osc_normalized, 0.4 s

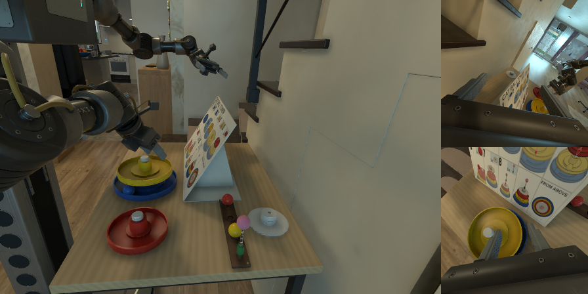R 338 -69 152, 37 46 -80, 77 -63 -1, 54. L 554 331 362, 33 -92 -23, -89 -38 24, 110. Camera 439 -721 459, 14 91 -40, 99 -13 6

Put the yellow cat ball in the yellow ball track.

[0.359, -0.377, -0.091, -0.007, 0.004, -0.433, 0.02, 0.000, 0.000, 0.000, 0.000, 0.000, 0.000, -1.00]
